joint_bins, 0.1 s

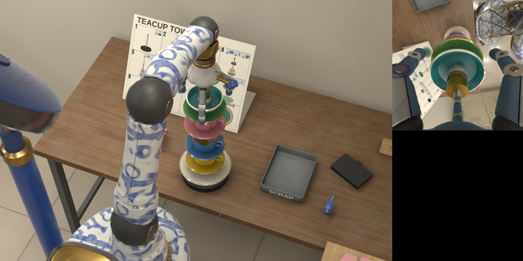R joints 13 13 12 98 -3 70 -135, 485 -24 346, 0 0 -100, -70 71 0, 130, tips 0 -73 147, 63 37 146, -63 36 146. Torso joints 536. Camera -632 -431 1686, 59 23 -78, 34 -94 -2

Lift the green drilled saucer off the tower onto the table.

126 128 125 132 129 124 127 234 128 128 128 128 128 128 128 128 128 128
